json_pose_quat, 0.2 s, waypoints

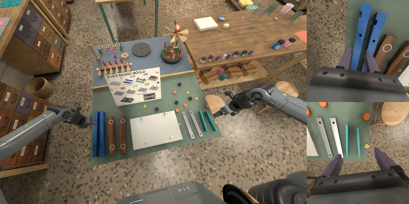R 328 -519 1019, 0 0 -100, 20 -98 0, 94. L 460 422 920, 0 0 -100, -2 -100 0, 39. Base. Head -12 67. Camera 217 -12 1707, 38 -8 -92, -20 -98 0
{"right": {"position": [0.328, -0.519, 1.019], "rotation": [0.001, -0.995, -0.101, 0.001], "gripper": 0.094}, "left": {"position": [0.460, 0.422, 0.920], "rotation": [0.001, 1.000, -0.010, 0.000], "gripper": 0.039}, "base": [0.000, 0.000, 0.000], "head": [-0.202, 1.170]}

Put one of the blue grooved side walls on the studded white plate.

{"left": {"position": [0.435, 0.423, 0.895], "rotation": [0.001, 1.000, -0.010, 0.001]}}
